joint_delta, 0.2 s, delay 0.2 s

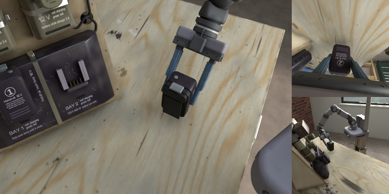R joints 11 45 100 41 69 -150, 418 102 951, -26 67 -70, -93 -38 -2, 71. Torso joints 870. Camera 41 528 1739, 44 -37 -82, -63 -78 1

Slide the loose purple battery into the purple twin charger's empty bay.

R498491504504499513490
